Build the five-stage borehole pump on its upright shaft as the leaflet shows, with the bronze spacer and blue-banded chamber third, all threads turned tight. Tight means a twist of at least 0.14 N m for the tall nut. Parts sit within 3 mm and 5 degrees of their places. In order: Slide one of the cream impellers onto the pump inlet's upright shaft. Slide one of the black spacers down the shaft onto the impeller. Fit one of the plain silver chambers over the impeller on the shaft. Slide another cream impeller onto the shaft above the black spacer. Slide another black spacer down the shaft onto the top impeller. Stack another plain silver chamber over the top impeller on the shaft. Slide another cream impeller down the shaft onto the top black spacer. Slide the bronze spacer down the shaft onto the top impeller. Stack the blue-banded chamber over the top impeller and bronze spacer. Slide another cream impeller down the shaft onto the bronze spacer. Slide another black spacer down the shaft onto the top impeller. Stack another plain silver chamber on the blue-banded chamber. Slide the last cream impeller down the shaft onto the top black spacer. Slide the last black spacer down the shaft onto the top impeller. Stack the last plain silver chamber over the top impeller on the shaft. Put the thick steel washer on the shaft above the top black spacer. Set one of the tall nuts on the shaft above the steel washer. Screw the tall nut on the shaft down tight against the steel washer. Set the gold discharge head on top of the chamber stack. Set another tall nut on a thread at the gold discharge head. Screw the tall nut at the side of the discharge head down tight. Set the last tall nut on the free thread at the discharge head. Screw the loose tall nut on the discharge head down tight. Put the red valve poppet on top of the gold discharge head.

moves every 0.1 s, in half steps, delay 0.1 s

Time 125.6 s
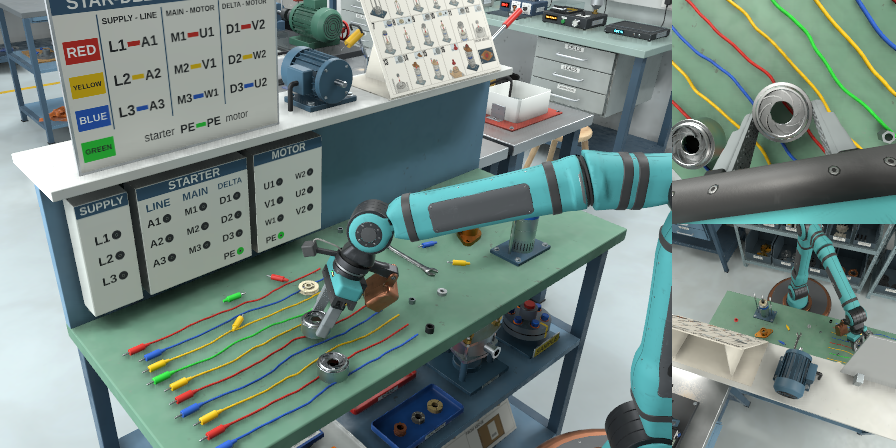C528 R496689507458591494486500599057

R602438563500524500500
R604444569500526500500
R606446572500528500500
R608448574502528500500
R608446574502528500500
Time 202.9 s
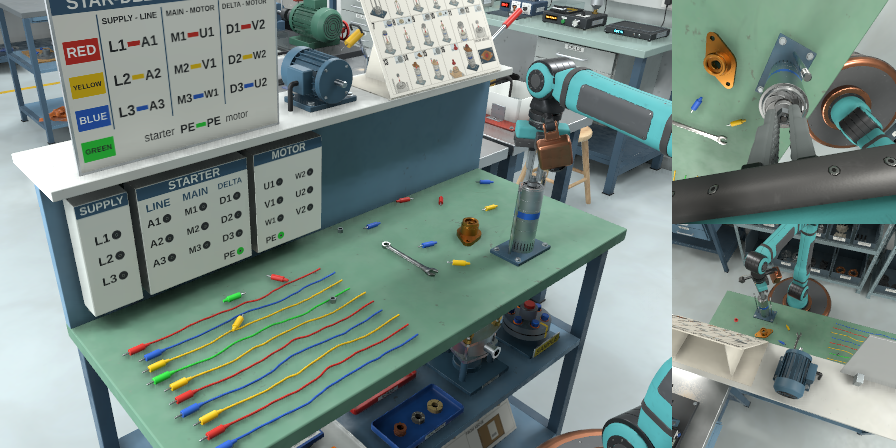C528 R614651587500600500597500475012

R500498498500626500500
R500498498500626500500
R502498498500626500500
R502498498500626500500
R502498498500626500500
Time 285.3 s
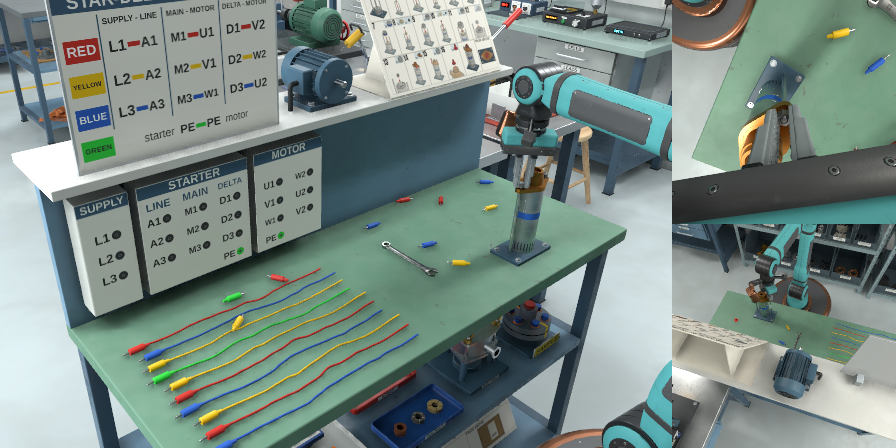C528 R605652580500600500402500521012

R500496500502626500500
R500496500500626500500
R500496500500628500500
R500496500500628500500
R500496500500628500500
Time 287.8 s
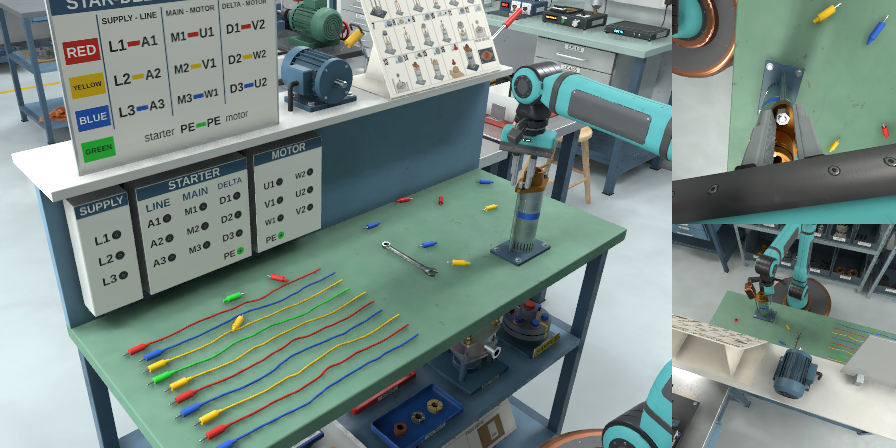C528 R605652580500600500405500532020

R502498498500372500500
R500498498500372500500
R502498498500374502500
R502498498500374502500
R502498498500374500500
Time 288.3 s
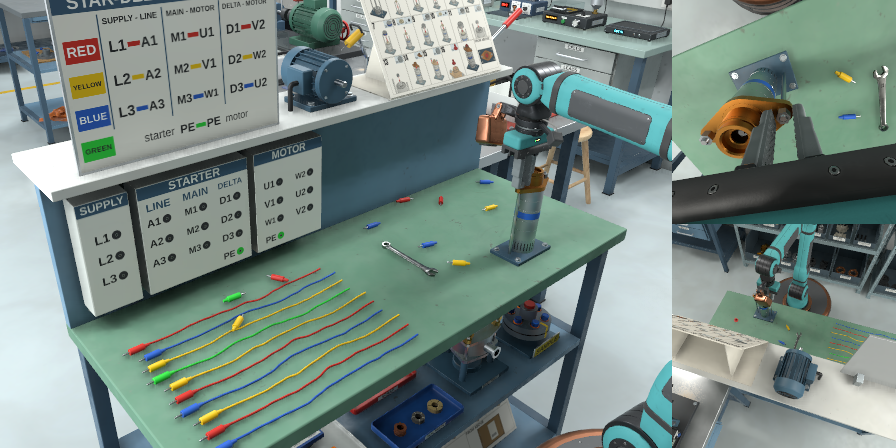C528 R605652580500600500429500430020

R500498498500374500500
R500498498500372500500
R502498498500372500500
R502498498500372500500
R502498498500374500500
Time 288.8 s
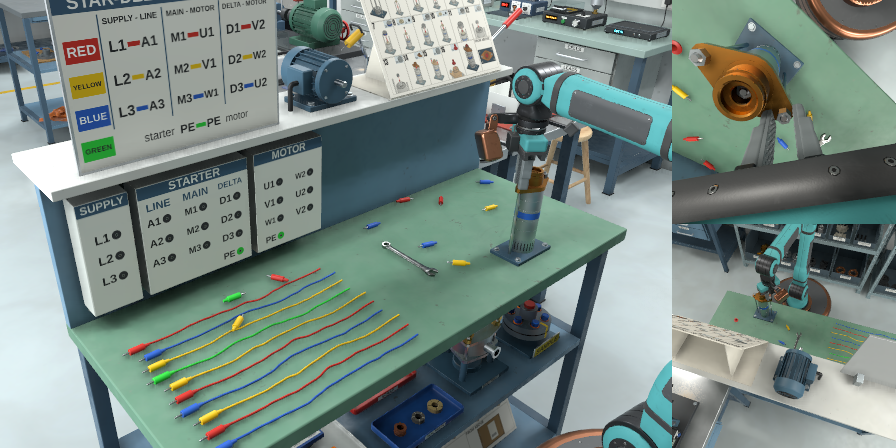C528 R605652580500600501512501401020

R500498500500374500500
R500498500500374500500
R500498500500374498500
R502498498500372498500
R502498498500380498500
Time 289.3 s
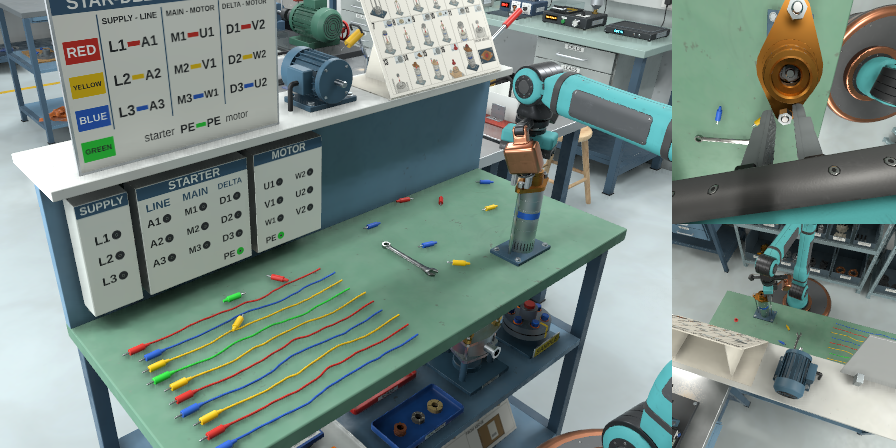C528 R605652580500600501590500456020

R502498498500418500500
R500498498500460500488
R500498498500490500500
R500498498500508500500
R500498498500548500500
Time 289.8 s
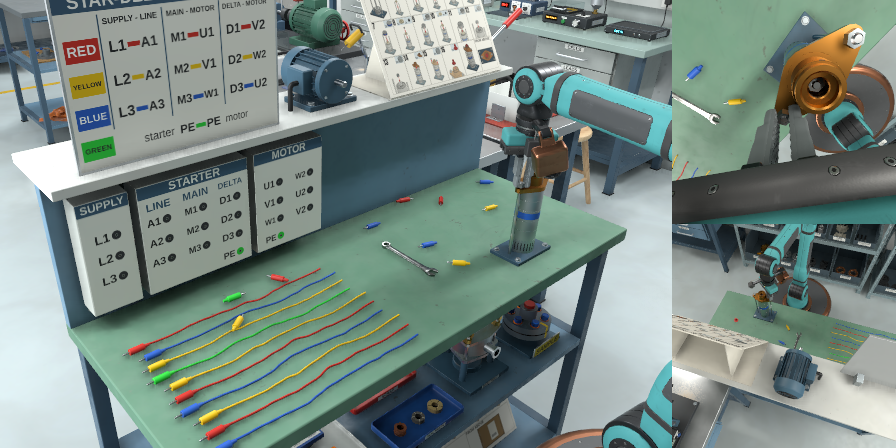C528 R605652580500600500600500502012

R500498498500590500500
R500498498500618500500
R500498498500626500500
R500498498500628502500
R500498498500628502500
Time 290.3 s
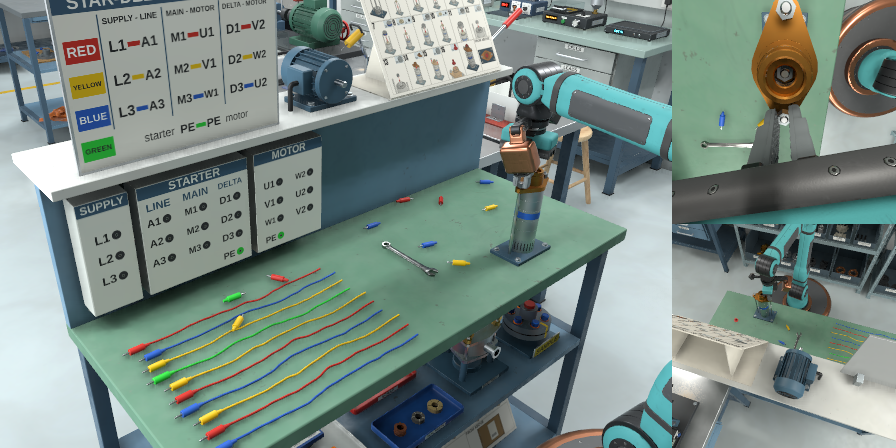C528 R605652580501600500574500433012

R500498498500628502500
R498498498500626502500
R498498498502626502500
R498496500502626500500
R498496500502628500500
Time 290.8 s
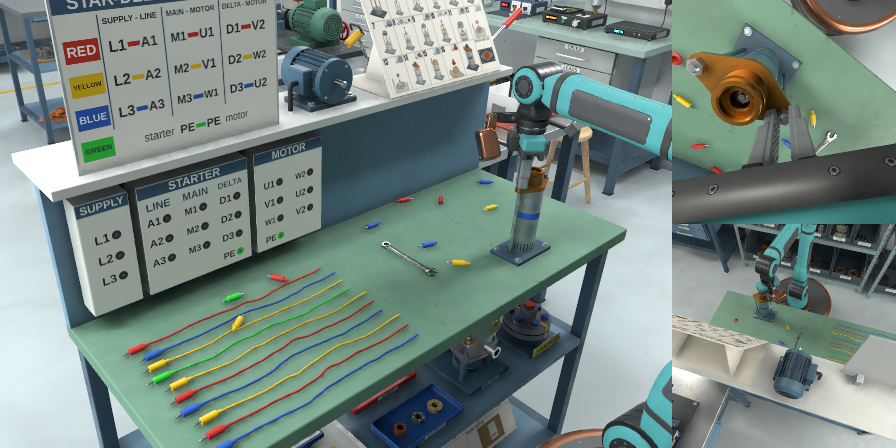C528 R606652580500600500483500401012

R498496500502628500500
R498496500502628502500
R500496500502626502500
R500496500502626500500
R500496500502628500500
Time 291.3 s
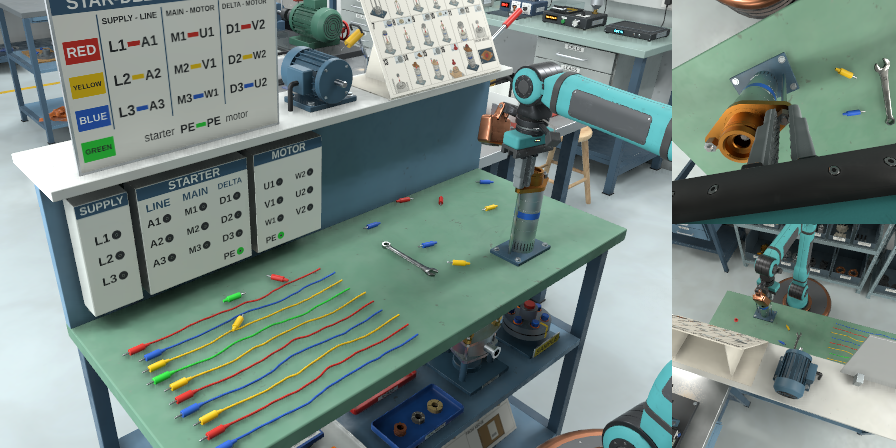C528 R605652580500600499408500461012

R500496500502628500500
R500496500502628500500
R500496500502626500500
R500496500502626500500
R500496500500628498500
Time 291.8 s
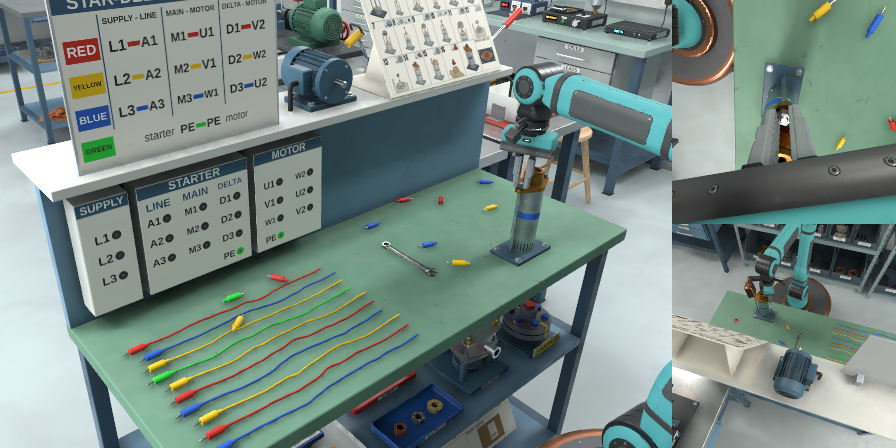C528 R605652580499600500418500557012

R500496500500628498500
R502496500500628500500
R502496500500626500500
R502496500500626500500
R502496500500620500500
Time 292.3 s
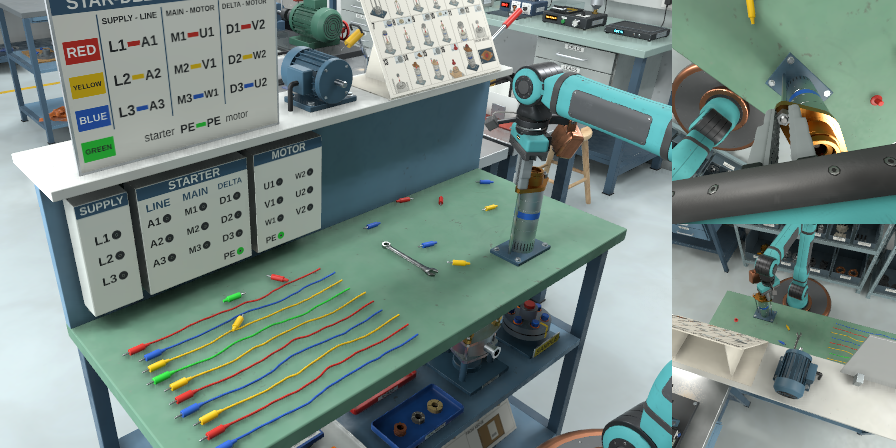C528 R605652580500600500504500600012

R502496500500584500500
hold
hold
hold
hold
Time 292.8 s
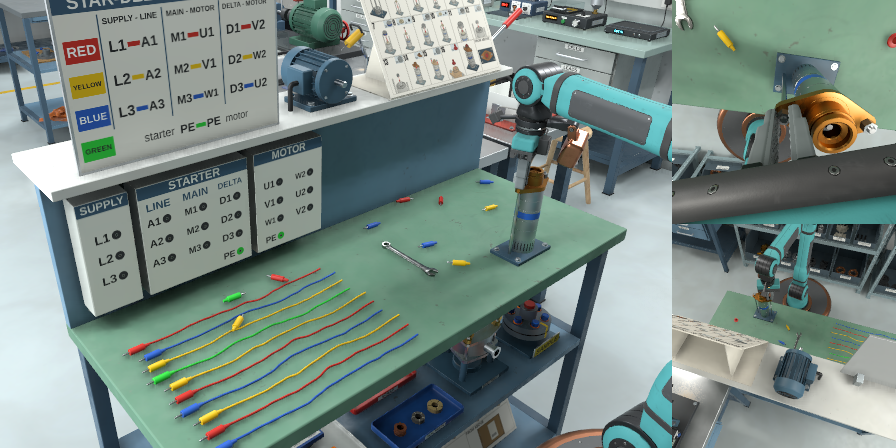C528 R605652580500600500549500587012

R502496498500498500510
R502496498500490500508
R502496498500452500500
R500498498500412500500
R500498498500384500500
R500498498502374500500
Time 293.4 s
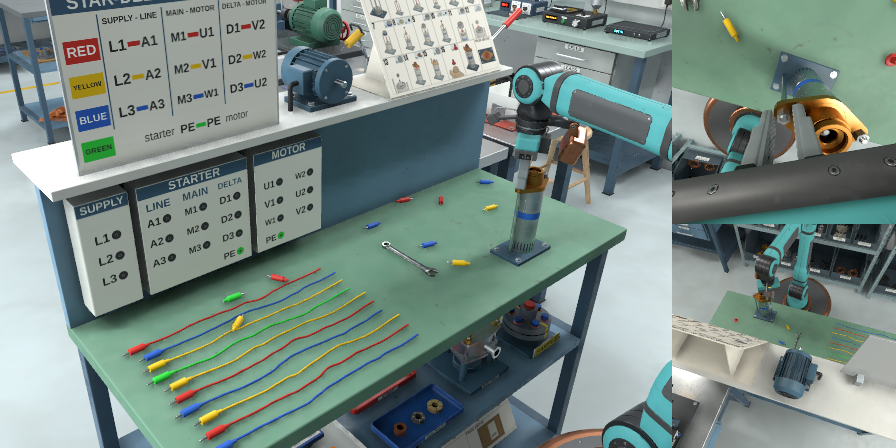C528 R605652580500600500525500597020

R502498498502372500500
R502498498502372500500
R502498498500374500500
R500498498500374500500
R500498498500374500500
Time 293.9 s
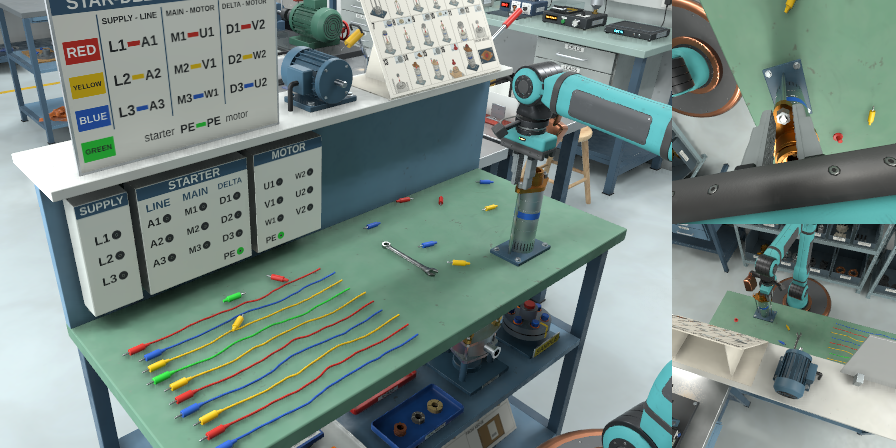C528 R605652580500600500432500573020

R500498498500372500500
R502498498500372500500
R502498498500372500500
R502498498500374502500
R502498498500374502500
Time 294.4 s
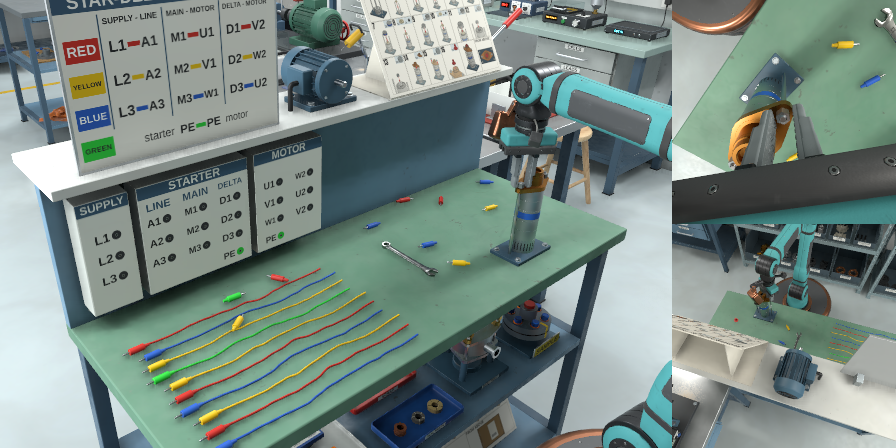C528 R605652580501600500402501482020

R502498500500374500500
R502498500500372500500
R500498498500372500500
R500498498500374500500
R500498498500374500500
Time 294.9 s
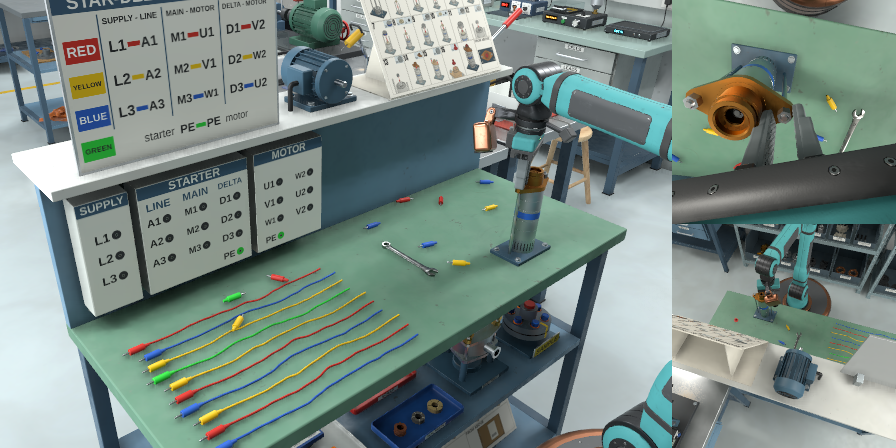C528 R605652580500600500463500407020

R502498498500374500500
R502498498500372500500
R502498498500372500500
R500498500500372500500
R500498500498374500500
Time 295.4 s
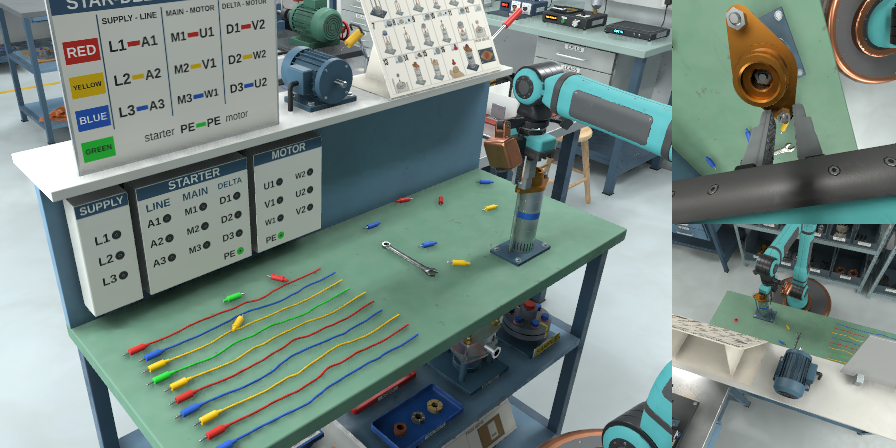C528 R605652580500600501558501419020

R500498498500374498500
R502498498500380498500
R502498498500418500500
R502498498500460500487
hold
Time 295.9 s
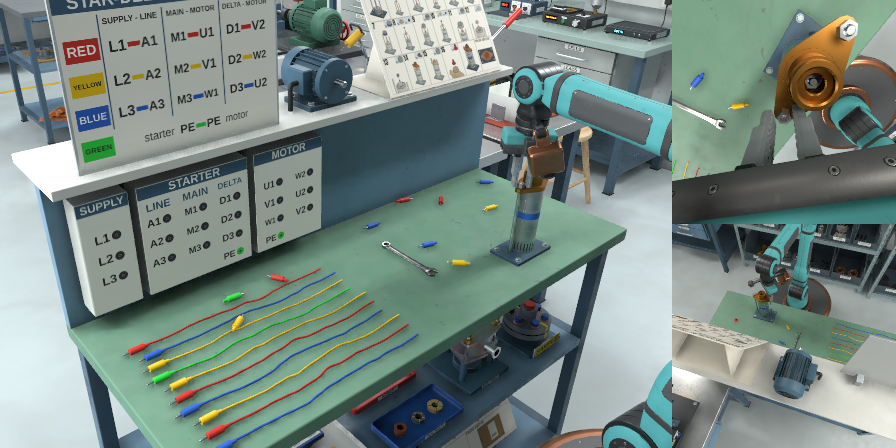C528 R605652580500600500600500497020

R500498498500508500500
R500498498500548500500
R500498498500590500500
R500498498500618500500
R500498498500626500500
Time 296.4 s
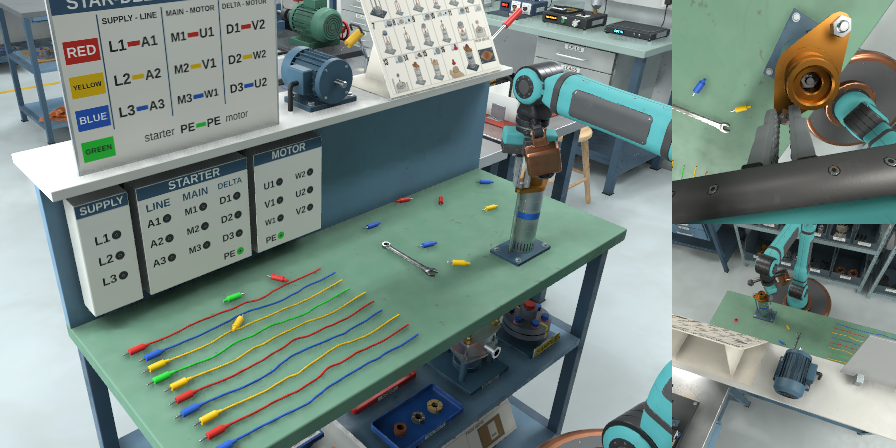C528 R605652580500600500597500477012

R500496498500628500500
R500496498500628500500
R498496498500628502500
R498496498502628502500
R498496498502628502500
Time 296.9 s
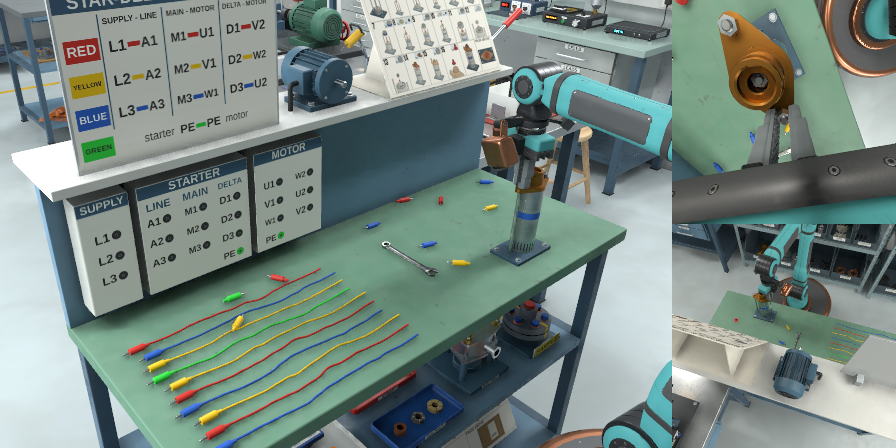C528 R606652580500600500523500403012

R498496500502628502500
R498496500502628500500
R498496500502628500500
R498496500502628500500
R498496500502628502500
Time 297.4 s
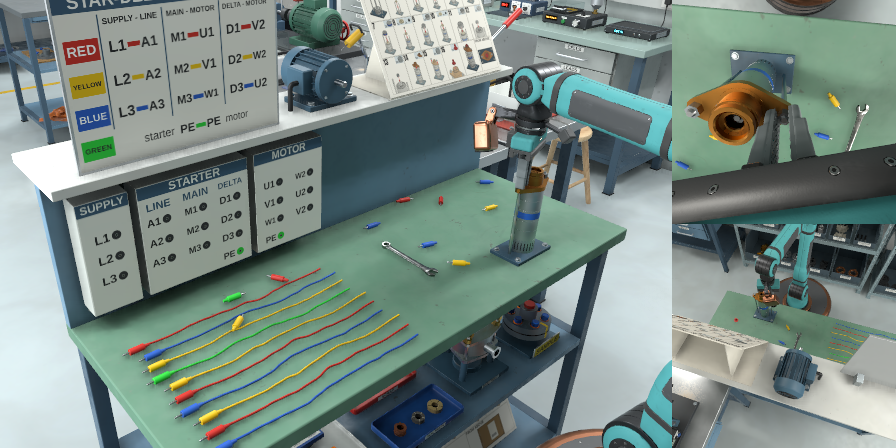C528 R606652580501600499438500422012

R500496500502628500500
R500496500502628500500
R500496500502628500500
R500496500502626500500
R500496500502626500500
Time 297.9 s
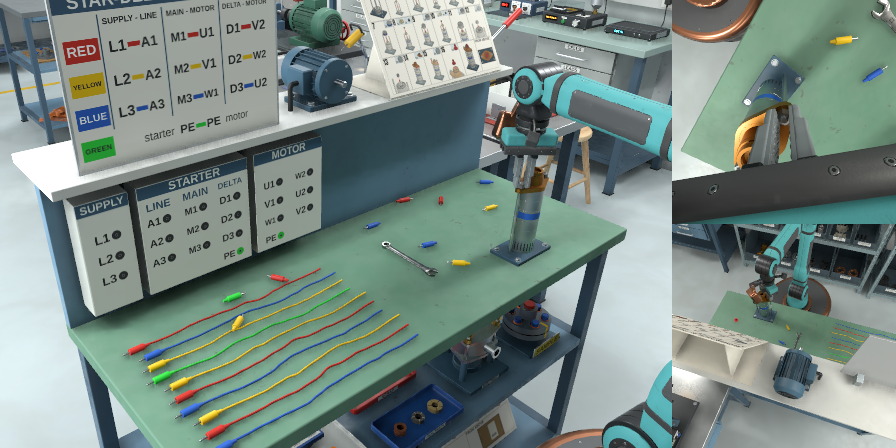C528 R605652580500600499401500510012

R500496500502628500500
R500496500502628500500
R500496500500628500500
R502496500500628500500
R502496500500628500500
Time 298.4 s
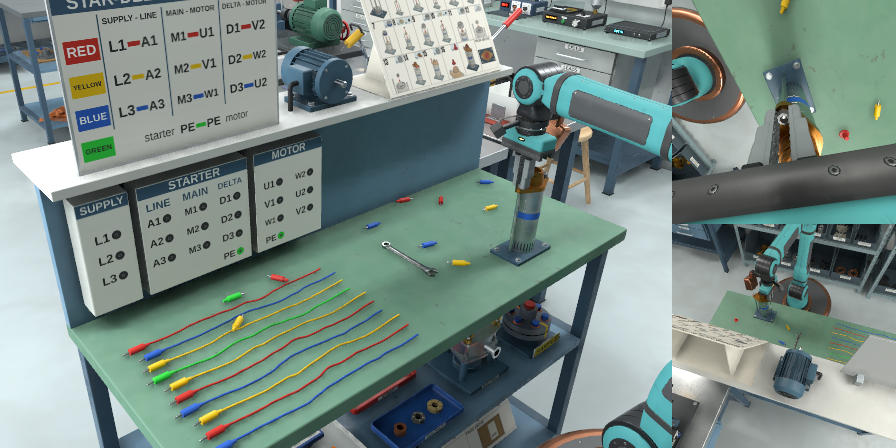C528 R605652580500600500455500589012

R502496500500628500500
R502496500500620500500
R502496500500582500500
R502496498500540500500
hold
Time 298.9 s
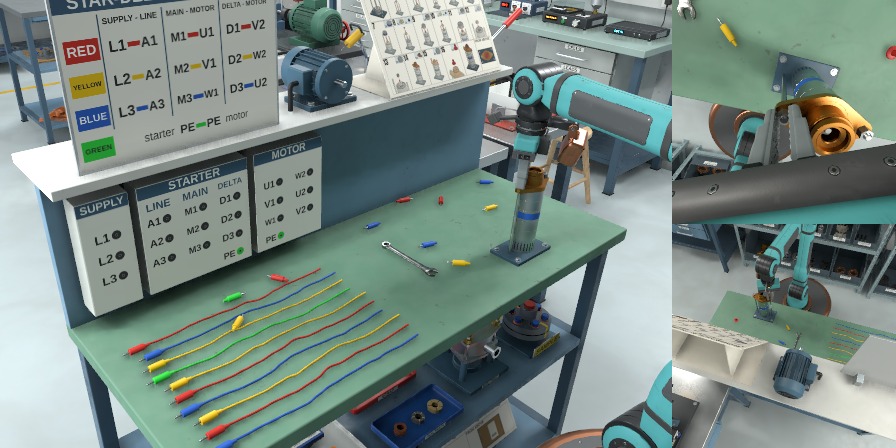C528 R605652580500600500544500590012

hold
hold
R502496498500498500510
R502496498500490500508
R502496498500454500500
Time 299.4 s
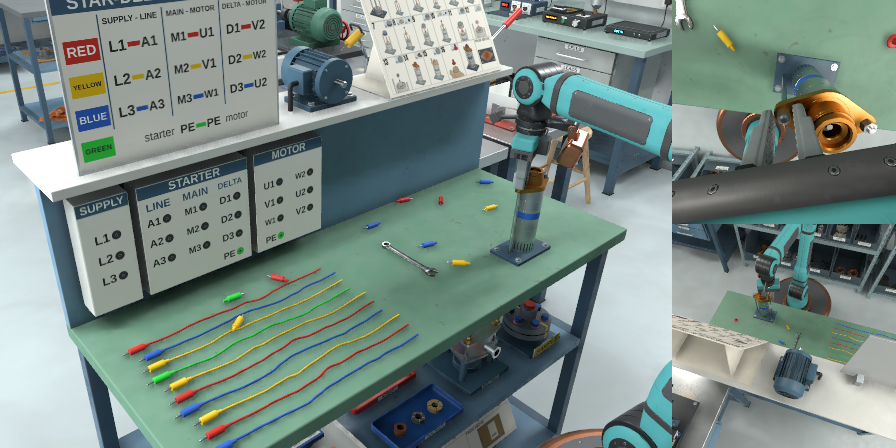C528 R605652580500600500548500588022

R500498500500412500500
R500498500500384500500
R500498498500374498500
R502498498500372500500
R502498498500372500500
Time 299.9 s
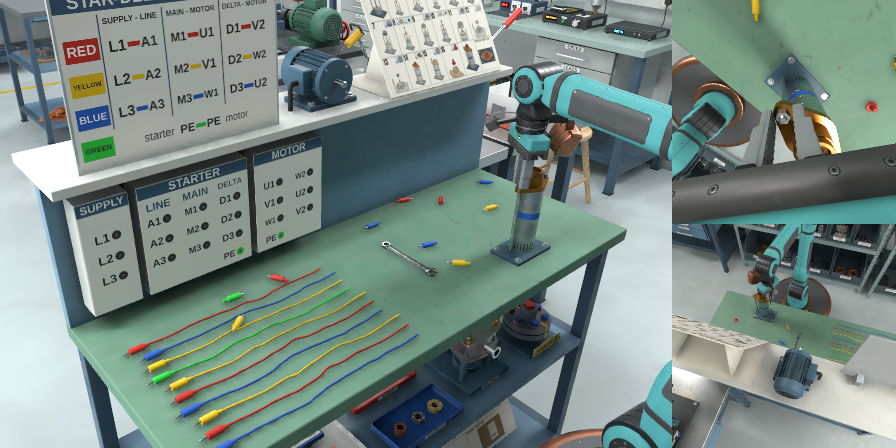C528 R605652580500600500476500597020

R502498498500374500500
R500498498502374500500
R500498498502374500500
R502498498500372500500
R502498498500372500500
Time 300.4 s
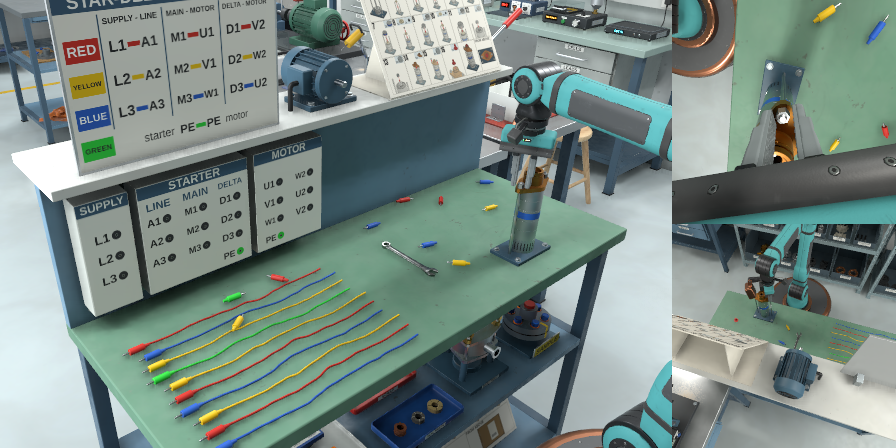C528 R605652580500600500405500532020

R502498498500372502500
R500498498500374502500
R502498498500374500500
R500498498500374500500
R502498498500372500500
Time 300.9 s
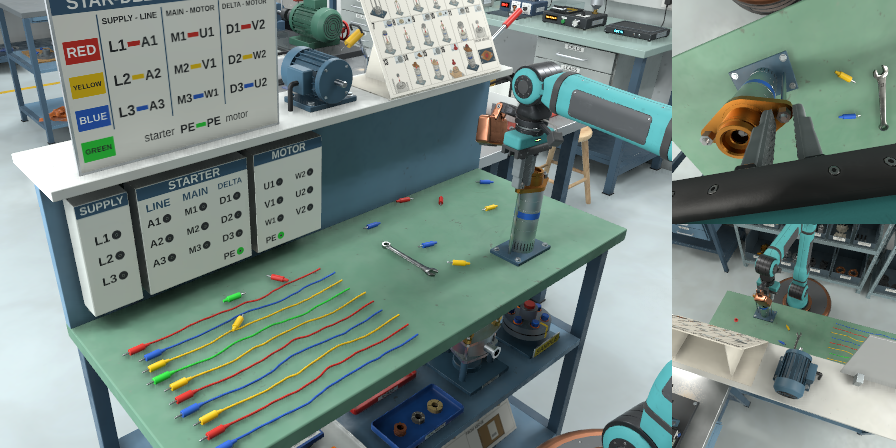C528 R605652580500600500422500437020

R502498498500372500500
R502498498500374500500
R500498498500374500500
R500498498500374500500
R500498498500372500500
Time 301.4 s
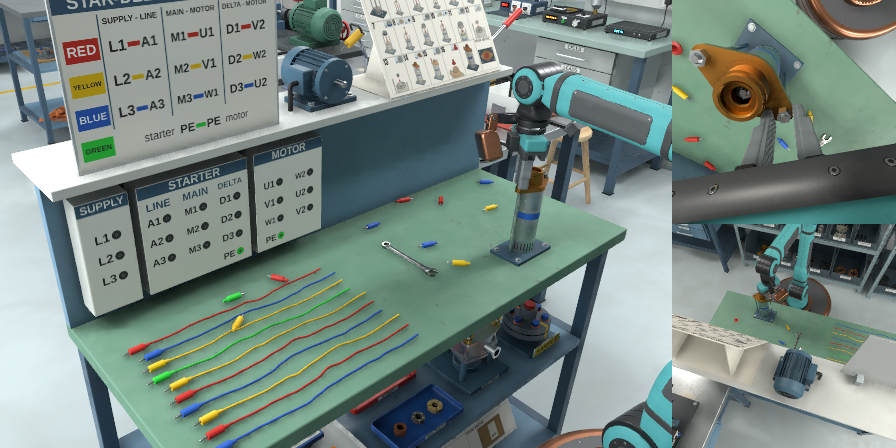C528 R605652580500600501511501401020

R502498500498372500500
R502498500498374500500
R502498500500374500500
R500498498500374500500
R500498498500380498500
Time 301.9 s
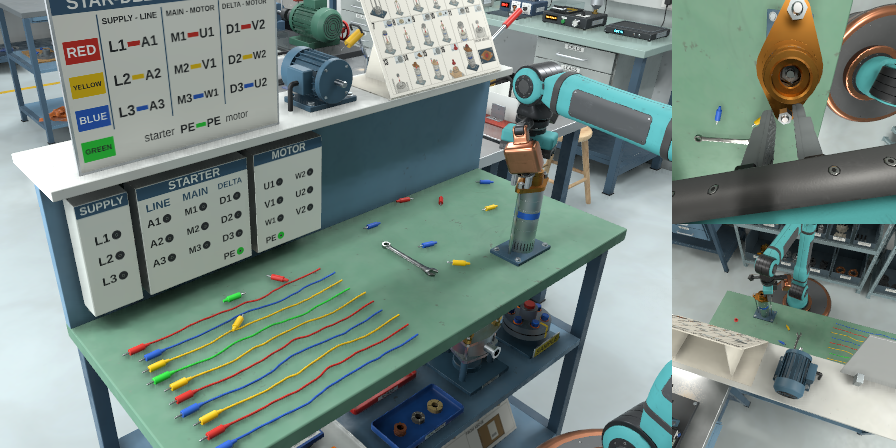C528 R605652580499600500590501456020

R500498498500418498500
R502498498500460500487
hold
R502498498500508500500
R500498498500548500500
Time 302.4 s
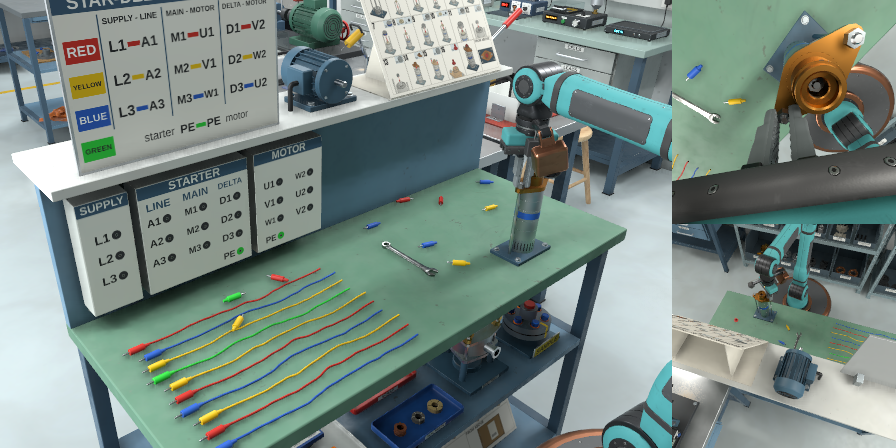C528 R605652580500600500600500501012

R500498498500590500500
R500498498500618500500
R500498498500626500500
R500498498500626500500
R500498498500626500500
